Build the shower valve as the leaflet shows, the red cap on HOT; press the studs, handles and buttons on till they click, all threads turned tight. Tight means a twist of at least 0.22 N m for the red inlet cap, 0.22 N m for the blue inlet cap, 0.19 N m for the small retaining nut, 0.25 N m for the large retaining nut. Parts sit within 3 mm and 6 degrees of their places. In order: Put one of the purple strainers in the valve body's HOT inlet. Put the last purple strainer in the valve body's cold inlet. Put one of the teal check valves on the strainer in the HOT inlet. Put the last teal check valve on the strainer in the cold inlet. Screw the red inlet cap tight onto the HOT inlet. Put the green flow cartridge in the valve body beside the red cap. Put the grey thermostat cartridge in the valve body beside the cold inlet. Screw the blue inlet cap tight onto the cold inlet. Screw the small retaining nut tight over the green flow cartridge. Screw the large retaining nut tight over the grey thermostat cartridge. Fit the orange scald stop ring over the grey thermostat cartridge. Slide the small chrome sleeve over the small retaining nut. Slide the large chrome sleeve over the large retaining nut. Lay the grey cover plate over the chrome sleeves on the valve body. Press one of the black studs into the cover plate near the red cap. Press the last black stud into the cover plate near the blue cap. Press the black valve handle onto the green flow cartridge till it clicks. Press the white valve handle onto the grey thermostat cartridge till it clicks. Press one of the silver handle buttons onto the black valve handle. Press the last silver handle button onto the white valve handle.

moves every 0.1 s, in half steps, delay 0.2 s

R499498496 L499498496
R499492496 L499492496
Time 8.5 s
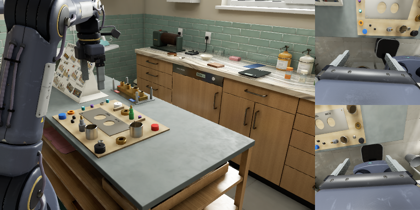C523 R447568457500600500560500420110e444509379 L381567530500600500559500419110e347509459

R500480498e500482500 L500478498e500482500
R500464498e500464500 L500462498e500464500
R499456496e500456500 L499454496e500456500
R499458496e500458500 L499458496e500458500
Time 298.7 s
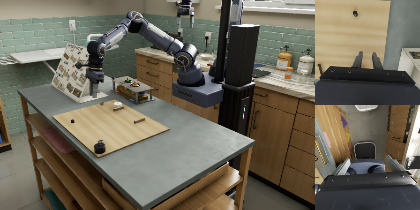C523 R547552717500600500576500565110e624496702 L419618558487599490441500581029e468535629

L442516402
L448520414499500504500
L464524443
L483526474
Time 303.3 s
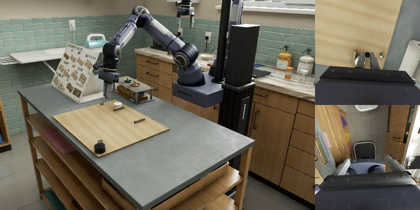C523 R547552717501600500576499565110e624496702 L438622573486598485428500569015e477527643

L608480571500488498500e592476573
L611480564502488498500e596486573
L614480561502486500500e604498575
L616482559500486500500e613510578
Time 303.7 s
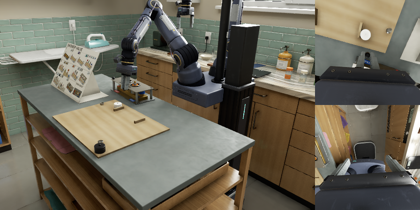C523 R547552717501600500576499565110e624496702 L459617591487598484422500562015e496520660

L611490554500488498500e610522574
L598498548500488498500
L564510531
L531520513500496500500
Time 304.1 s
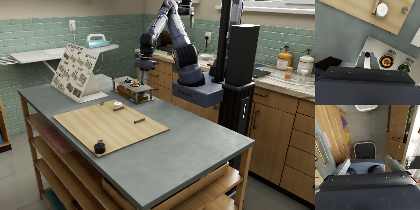C523 R547552717501600500576499565110e624496702 L483614603489598483416500555015e520521676

L511516502
hold
hold
hold
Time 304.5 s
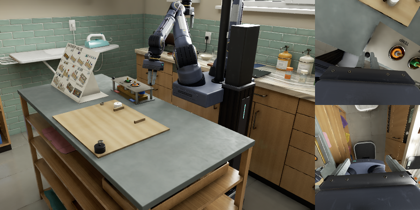C523 R547552717501600500576500565110e624496702 L492617608489598483414500551015e528524680

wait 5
L500500498
L499502496
hold
hold
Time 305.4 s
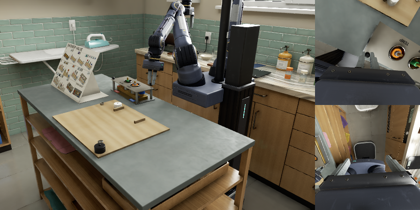C523 R547552717500600500576500565110e624496702 L492617608489598483414500552015e528524680

hold
L502500500
L504504499
L504508499
L504510501
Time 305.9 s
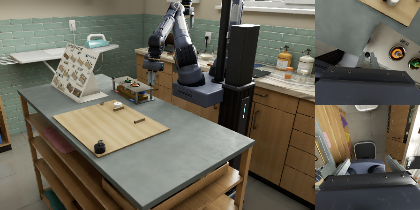C523 R547552717500600500576500565110e624496702 L492617608489598483414500552015e527524680

L504510501
L502510500
L502508498
L502510500
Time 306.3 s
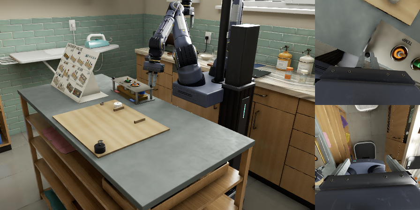C523 R547552717500600500576500565110e624496702 L492620608489598483414500552015e527524680

L502510500
L502512500
L504516499
L500500498500500500500
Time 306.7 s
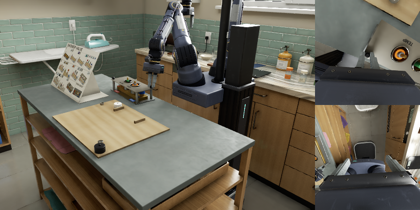C523 R547552717500600500576500565110e624496702 L492621608489598482414500552015e525523679

L502498500502500498500
hold
hold
hold
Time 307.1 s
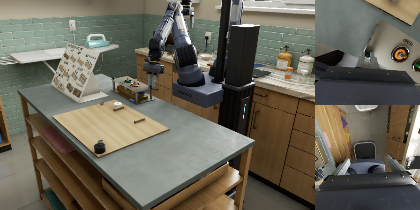C523 R547552717501600500576499565110e624496702 L492621608490598482414500552015e525523679

hold
hold
L504496499
L504494499
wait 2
L502498500500500500500
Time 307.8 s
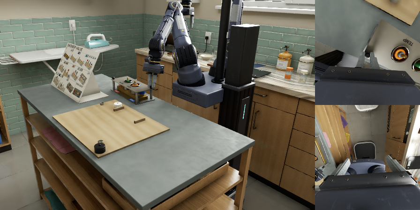C523 R547552717501600500576499565110e624496702 L492621608489598483414500552015e526523679

hold
hold
hold
hold
hold
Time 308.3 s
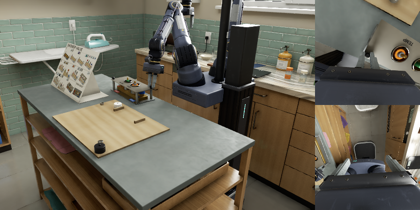C523 R547552717500600500576500565110e624496702 L492621608489598483414500552015e525523679

hold
hold
L502500500500500500510
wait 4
L502498498
L501496496
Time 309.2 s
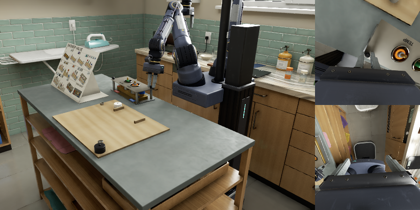C523 R547552717501600500576500565110e624496702 L492621608489598482414500552025e526523679

L498488488
L493480473
L484482442500498500500
L473490413
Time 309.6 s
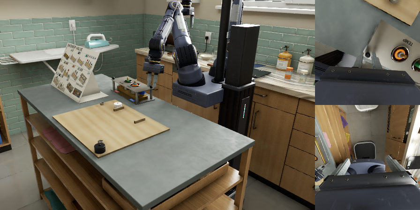C523 R547552717500600500576500565110e624496702 L492620607489598483414500552025e525522679

L465496392498498500500
L464498385494498503500
L463498381494496503500
L463498383494496503505e434488388
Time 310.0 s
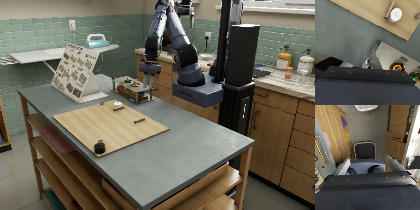C523 R547552717500600500576500565110e624496702 L486618590489598482414500551025e508514662

L463498381494496503500e443496392
L463498379494498503510e451502395
L463498383494498503500e457512404
L461498383494496503505e456522412
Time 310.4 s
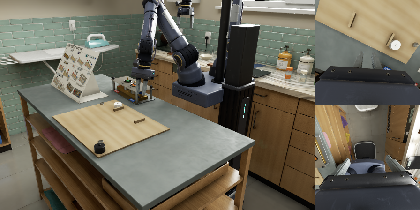C523 R547552717500600500576500565110e624496702 L478618565488597479412500548025e493510636

L462498385494496503500e454534421
L461498383494496503504e452544425
L464500385494498503500e453554429
L461500383494498503505e455560427
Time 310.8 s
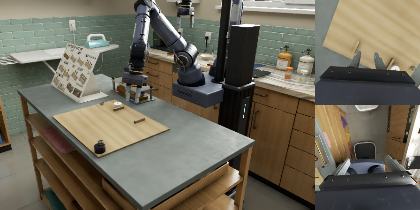C523 R547552717500600500576500565110e624496702 L469617539487596475411500546040e483515617

L462500385494496503500e463562427
L461498383495496505505e468568422
L464500385496498503500
L464500385494498503500
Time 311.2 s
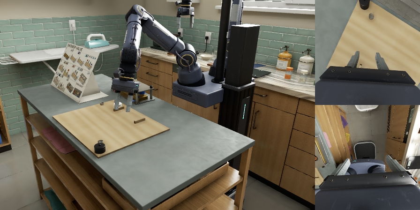C523 R547552717500600500576500565110e624496702 L461617513487595471410501544049e473528601

L462502385494496503500
L462502387495496505500
L465508392
L470516410496498503503
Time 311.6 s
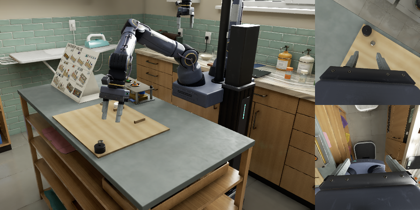C523 R547552717500600500576500565110e624496702 L453617488486594468409501542054e470543582

L481524447496498503500
L490526479
L495516497
hold
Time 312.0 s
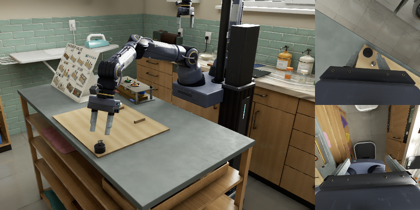C523 R547552716500600500576499565110e624496702 L447620469485593465408501540054e476558565

L500500502
hold
hold
hold
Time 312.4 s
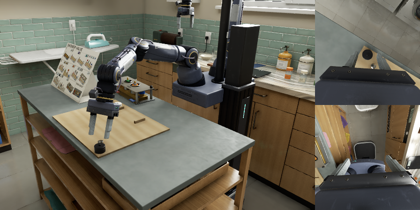C523 R547552716501600500576499565110e624496702 L446623468485592465408500540057e476559564

hold
L502498502
L503496504
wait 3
L502506502
L502516502e494518503
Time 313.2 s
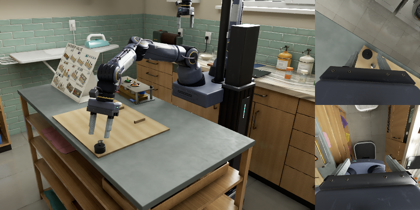C523 R547552716501600500576499565110e624496702 L446622468485592465408500540057e476559564

L500530502e494524499
L500542500
L500548500
L502546502
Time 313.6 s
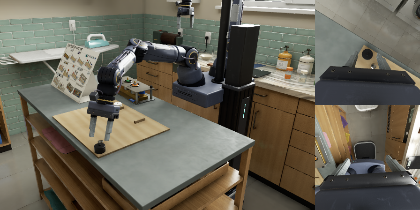C523 R547552716501600500576499565110e624496702 L446625469485592465408500540057e475562564

L502534502
L502520502
L502506500
hold
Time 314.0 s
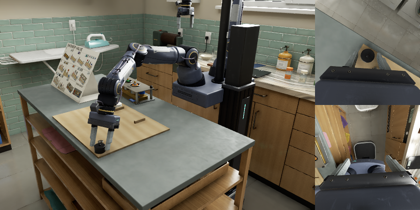C523 R547552716501600500576499565110e624496702 L446636469485592465408500540057e474566564

hold
L500498502500500500474
hold
hold
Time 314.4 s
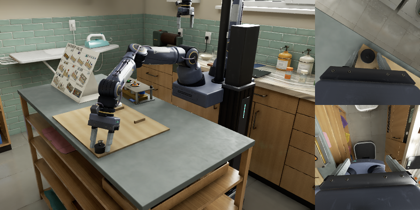C523 R547552716501600500576499565110e624496702 L446637468485592465408500540057e474567563

hold
hold
hold
hold
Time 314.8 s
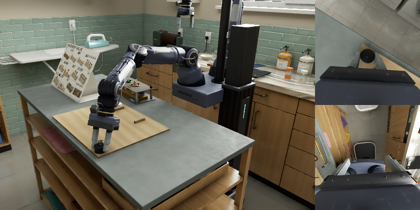C523 R547552716501600500576499565110e624496702 L446637469485592465408500540041e474567564

hold
L502482502
L503464506
L504446534500502500500
L506438568500504500500
L506448603500508500500e465418600
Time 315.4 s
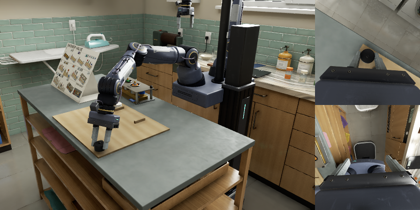C523 R547552716501600500576499565110e624496702 L446634469485592465408500540041e474564564

L509466624500510500500e473416610
L511480632500510498500
L512484636502512498500
L512484638502512498500
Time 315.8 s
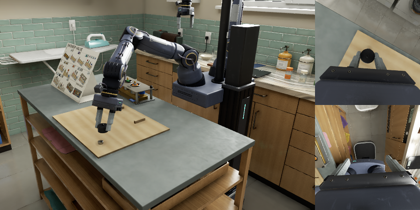C523 R547552717501600500576499565110e624496702 L447623489482592465411500545041e468547584

L511484634502512500500
L511484634500512500500e540428588
L511484632500512498500e546438587
L509484632502512498500e552444586
